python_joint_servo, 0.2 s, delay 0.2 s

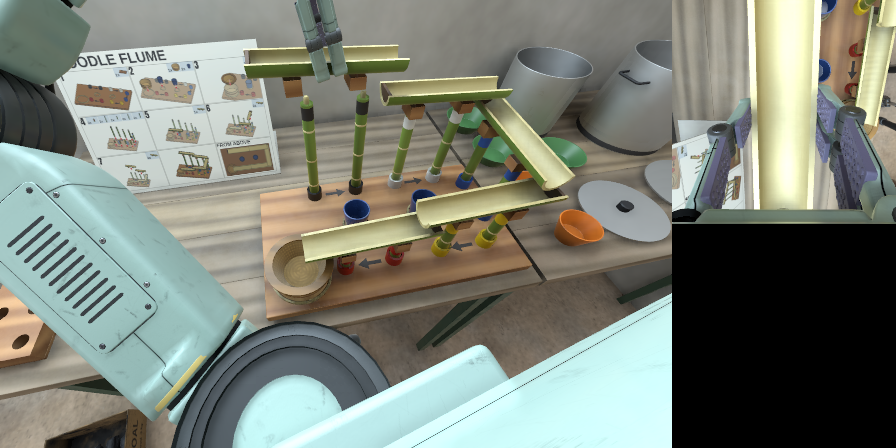R joints -36 118 60 89 51 105 29, 630 -175 334, -4 -23 -97, -99 17 0, 52. Torso joints 590. Base. Head -22 54. Camera 224 -28 509, 54 -22 -81, -38 -93 0
arm.servo_j([-0.637, 2.061, 1.045, 1.546, 0.895, 1.837, 0.514])
arm.gripper.move(0.052)
torso.move(0.590)
base.move(0.000, 0.000, 0.000)
head.move(-0.385, 0.942)

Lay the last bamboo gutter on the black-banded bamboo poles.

arm.servo_j([-0.580, 2.067, 1.086, 1.512, 0.915, 1.813, 0.529])
arm.gripper.move(0.043)
torso.move(0.589)
